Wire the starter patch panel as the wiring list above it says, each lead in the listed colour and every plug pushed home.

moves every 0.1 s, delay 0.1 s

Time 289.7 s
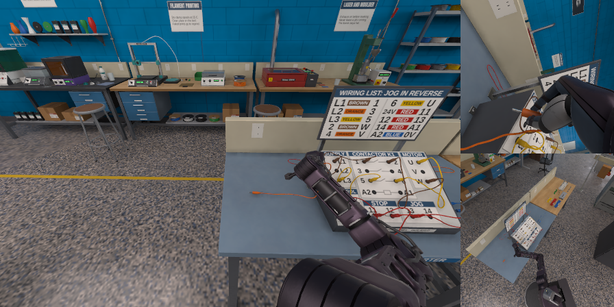C536 R589611383562575524514460590003t511527605i513546606m505538553r491536547l481535543e585599289 E457535

R553498507503515485500e499492510
R551505510502515486500
R546511514502514487500
R533518516502510490500
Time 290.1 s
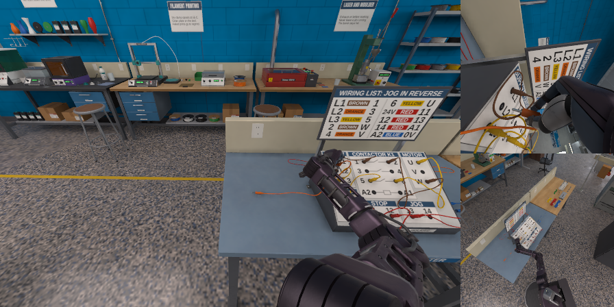C536 R611612386579561511524453585003t511527605i513546606m505538553r491536547l481535543e585595293 E457535

R519520515501506492500
R507514509501503496500
R501505503
R499500499500500500500t503521493i504479491
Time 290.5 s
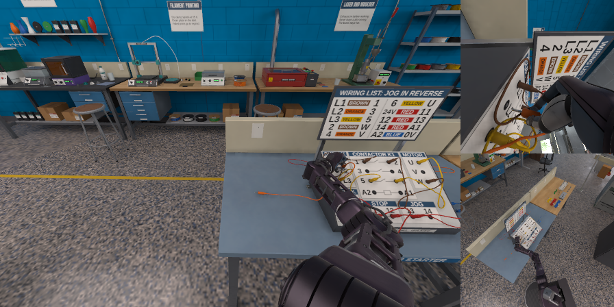C536 R619618391585553505527449582003t511527605i513546606m505538553r491536547l481535543e579595301 E457535

Rt503515496i503485495
Rt502513496i502487495
Ri501486495
Rt503514496
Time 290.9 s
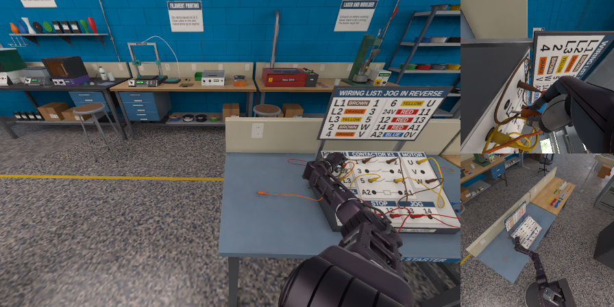C536 R619618391585553505527449582003t511527605i514547606m505538553r491536547l481535543e579595302 E457535

hold
R499499499503501499500
R499499499508502497500
R498500499512502495500
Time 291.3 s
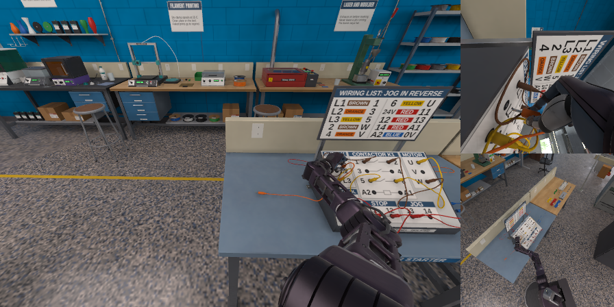C536 R619618391585552506527447580003t511527605i513547606m505538553r491536547l481535543e579595302 E457535

R498500498514503494500
R499500499512503495500
R499502500509502497500
R499503500506501498500
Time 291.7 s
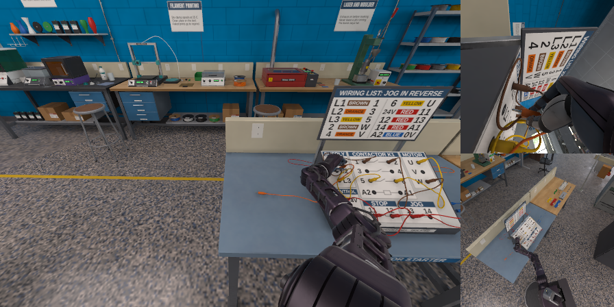C536 R619618391589545511526432568003t511527605i513547606m505538553r491536547l481535543e576599302 E457535

hold
hold
hold
hold
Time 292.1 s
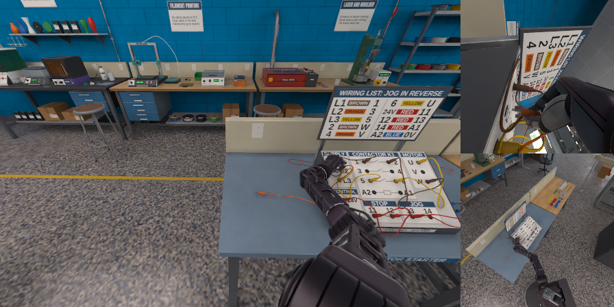C536 R619619391589543512525429566003t511527605i513547606m505538553r491536547l481535543e574600303 E457535

hold
R498498499
hold
hold
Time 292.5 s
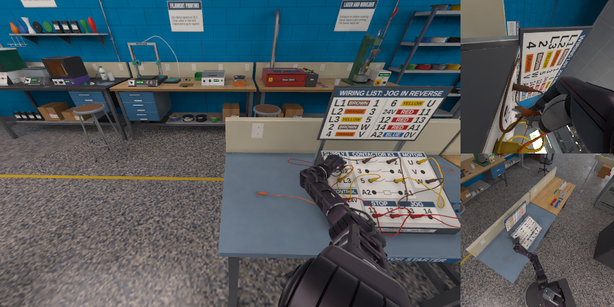C536 R619618391589543512525429566003t511527605i513547606m505538553r491536547l481535543e574600303 E457535

hold
R498499499493499502500
R496499500487498504500
R497501501489498503500
R500504502
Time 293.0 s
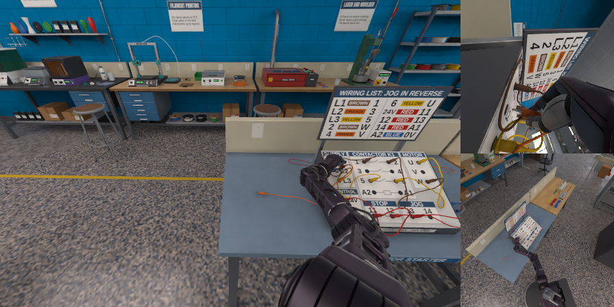C536 R618618391588547510526436572003t511527605i513547606m505538553r491536547l481535543e576599303 E457535

R505504502
R510501502
R513498501
R512497500
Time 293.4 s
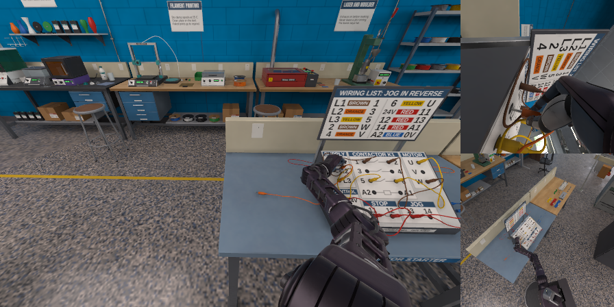C536 R620620392587548508526439575003t511527605i513547606m505538553r491536547l481535543e575598304 E457535

R503498498
R494499497
R487499497
R486498497e502500498
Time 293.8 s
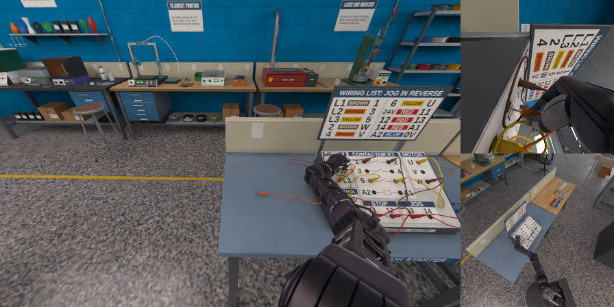C536 R622619392587548508526439575003t511527605i513547606m505538553r491536547l481535543e575597304 E457535

R490498498
hold
hold
hold
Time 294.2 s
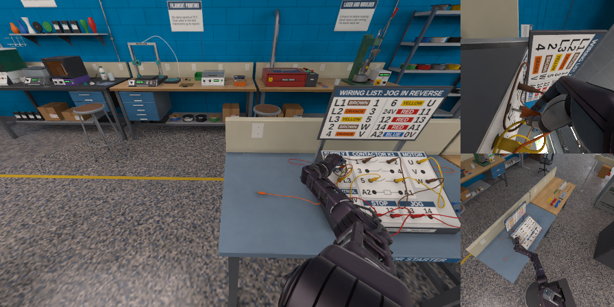C536 R619619392587548508526439575003t511527605i513547606m505538553r491536547l481535543e576597303 E457535

R498500498
hold
R498500499
R498500500
R499501500
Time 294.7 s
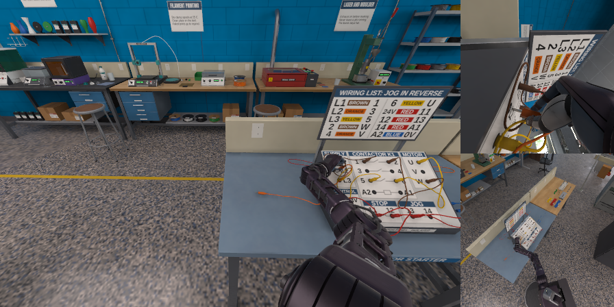C536 R618619392587548508526439575003t511527605i513547606m505538553r491536547l481535543e576597303 E457535

R499502500
R499503501
R499503502
R499502501
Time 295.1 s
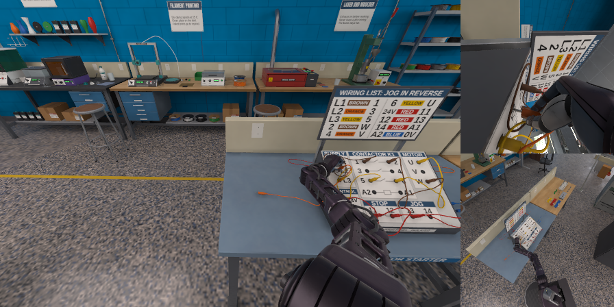C536 R618620392587548508526439575003t511527605i513547606m505538553r491536547l481535543e575598304 E457535

hold
hold
hold
hold
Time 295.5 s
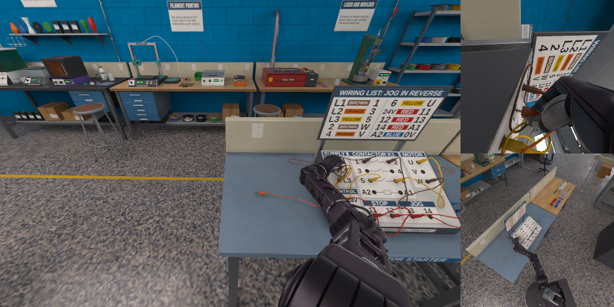C536 R618621393587548508526439575003t511527605i513547606m505538553r491536547l481535543e574598304 E457535

R499501500
R500502501
R500503501
R500504502t503516496i503483494
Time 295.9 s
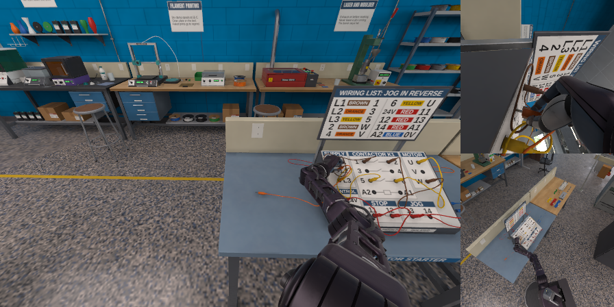C536 R618621393587548508526439575003t511527605i513547606m505538553r491536547l481535543e574598305 E457535

R499505502t504518494i504481492
R499506502t505519493i504478491
R499505502499499501500t506521492i505477490
Rt506522491i505474488
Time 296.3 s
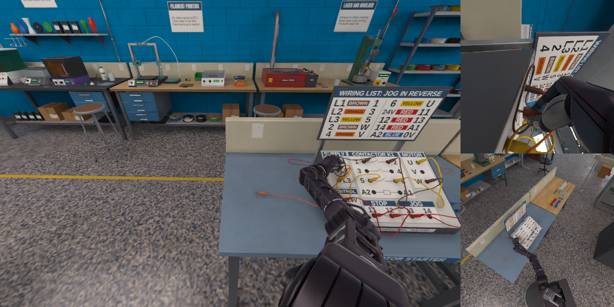C536 R619623394588548508526439575002t510528605i513548607m505538553r491536547l481535543e573598307 E457535

Rt505523491i505473488
hold
hold
R499500499t503512496i502486495
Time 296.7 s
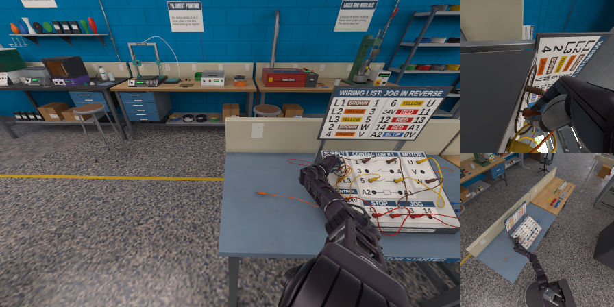C536 R619623394587548509526439575002t510528605i514547606m505538553r491536547l481535543e573598306 E457535

R499499499t500501500i499500500
R499498498t500499500i500502500
R500497498501500501500t500497500i500504500
R500494495502497506500t501492500i499510499m500499502r500500501l500500501
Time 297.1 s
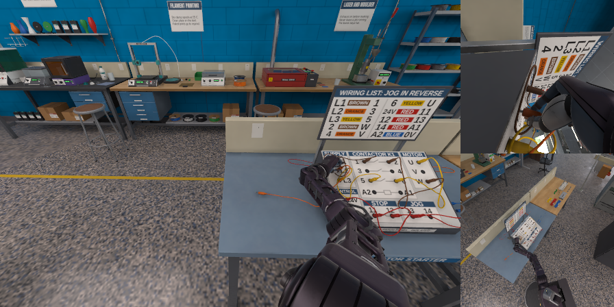C536 R618623394587548509526440575005t510526605i513549607m505538553r491536547l481535543e573598305 E457535

R501490492503493513500t502488499i499516498m500499505r500498503l501498502
R501487489504490516500t502493499i500511497m500499503r500498506l501498505
R502487489505490517500t501500500i500503499m500500506r500499503l500499503
R501490491504490517500t501503500m500500505r500500502l500500502
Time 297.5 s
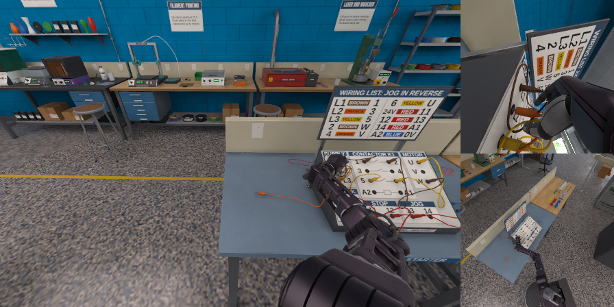C536 R619619391576562519529441575020t512517604i513561605m505537557r491534552l482533547e581596298 E457535

R500494493504490517500m500500505r500500502l500500501
R500497493504490517500i500498500m500500502
R500500493504491517500l501500501
R500501494504491516500r500500502l501500501
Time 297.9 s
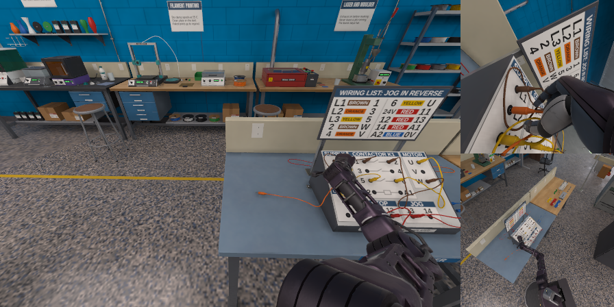C536 R619618389555577532532445577016t513519604i513559605m506537562r491534554l482533548e587596289 E457535

R499502494505490516500l500500501
R499502494504491516500l500500501
R500502495504492515500r500499501l500500501
R499502498503495510500
